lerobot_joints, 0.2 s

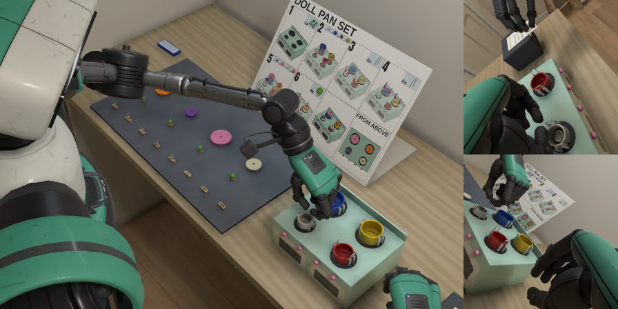R joints 23 22 -1 83 84 -74 -70, 538 -172 136, 21 46 -86, 36 79 50, 12, tips 15 33 124, 21 60 125, 4 61 125, -12 61 122, -28 63 109. L joints 48 37 -55 96 69 -61 -23, 493 54 122, 1 -2 -100, -40 91 -2, 0, tips 17 -36 106, 19 -57 107, 6 -44 70, -10 -40 63, -22 -40 57. Torso joints 292. Base. Camera 99 -584 1029, 24 66 -71, 94 -34 0
{"right_j1.pos": 23.1, "right_j2.pos": 22.0, "right_j3.pos": -1.4, "right_j4.pos": 82.7, "right_j5.pos": 83.7, "right_j6.pos": -74.1, "right_j7.pos": -69.9, "right_grip.pos": 13, "right_thumb_x.pos": 14.8, "right_thumb_y.pos": 33.1, "right_thumb_z.pos": 124.2, "right_index_x.pos": 21.0, "right_index_y.pos": 59.9, "right_index_z.pos": 125.4, "right_middle_x.pos": 4.0, "right_middle_y.pos": 60.7, "right_middle_z.pos": 125.3, "right_ring_x.pos": -12.5, "right_ring_y.pos": 61.3, "right_ring_z.pos": 121.8, "right_little_x.pos": -27.6, "right_little_y.pos": 62.7, "right_little_z.pos": 109.4, "left_j1.pos": 48.5, "left_j2.pos": 36.9, "left_j3.pos": -54.8, "left_j4.pos": 96.0, "left_j5.pos": 69.5, "left_j6.pos": -60.7, "left_j7.pos": -23.4, "left_grip.pos": 0, "left_thumb_x.pos": 17.4, "left_thumb_y.pos": -36.4, "left_thumb_z.pos": 105.5, "left_index_x.pos": 18.7, "left_index_y.pos": -56.9, "left_index_z.pos": 107.3, "left_middle_x.pos": 6.0, "left_middle_y.pos": -43.8, "left_middle_z.pos": 70.2, "left_ring_x.pos": -9.9, "left_ring_y.pos": -40.0, "left_ring_z.pos": 63.1, "left_little_x.pos": -21.7, "left_little_y.pos": -40.0, "left_little_z.pos": 56.7, "t1.pos": 291.6, "forward.pos": 0.0, "left.pos": 0.0, "turn_left.pos": 0.0}

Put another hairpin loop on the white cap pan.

{"right_j1.pos": 23.1, "right_j2.pos": 22.0, "right_j3.pos": -1.4, "right_j4.pos": 82.8, "right_j5.pos": 83.6, "right_j6.pos": -74.0, "right_j7.pos": -69.9, "right_grip.pos": 13, "right_thumb_x.pos": 14.6, "right_thumb_y.pos": 32.8, "right_thumb_z.pos": 123.8, "right_index_x.pos": 21.0, "right_index_y.pos": 59.8, "right_index_z.pos": 125.0, "right_middle_x.pos": 4.0, "right_middle_y.pos": 60.8, "right_middle_z.pos": 125.3, "right_ring_x.pos": -12.5, "right_ring_y.pos": 61.2, "right_ring_z.pos": 121.9, "right_little_x.pos": -27.6, "right_little_y.pos": 63.2, "right_little_z.pos": 109.4, "left_j1.pos": 44.6, "left_j2.pos": 43.2, "left_j3.pos": -53.1, "left_j4.pos": 104.0, "left_j5.pos": 65.0, "left_j6.pos": -58.7, "left_j7.pos": -13.9, "left_grip.pos": 6, "left_thumb_x.pos": 17.3, "left_thumb_y.pos": -32.5, "left_thumb_z.pos": 106.4, "left_index_x.pos": 18.3, "left_index_y.pos": -61.5, "left_index_z.pos": 108.4, "left_middle_x.pos": 6.0, "left_middle_y.pos": -44.7, "left_middle_z.pos": 72.2, "left_ring_x.pos": -9.9, "left_ring_y.pos": -39.7, "left_ring_z.pos": 64.8, "left_little_x.pos": -21.7, "left_little_y.pos": -40.0, "left_little_z.pos": 58.7, "t1.pos": 291.6, "forward.pos": 0.0, "left.pos": 0.0, "turn_left.pos": 0.0}
